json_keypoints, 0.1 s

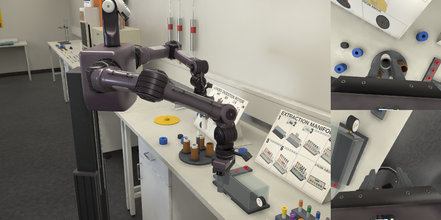R 557 -305 142, 0 0 -100, -37 -93 0, 53. L 453 280 206, 15 19 -97, 78 -62 0, 28. Base. Camera 535 -1399 810, -16 93 -32, 99 17 -2
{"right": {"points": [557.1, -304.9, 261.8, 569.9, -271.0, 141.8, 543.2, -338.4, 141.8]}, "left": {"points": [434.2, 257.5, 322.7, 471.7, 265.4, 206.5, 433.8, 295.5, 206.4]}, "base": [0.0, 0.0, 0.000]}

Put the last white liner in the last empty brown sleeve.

{"right": {"points": [556.8, -304.4, 261.8, 569.7, -270.7, 141.7, 543.0, -338.1, 141.9]}, "left": {"points": [434.1, 257.9, 322.8, 460.5, 274.5, 206.5, 444.8, 286.9, 206.4]}, "base": [27.8, -27.3, 0.032]}
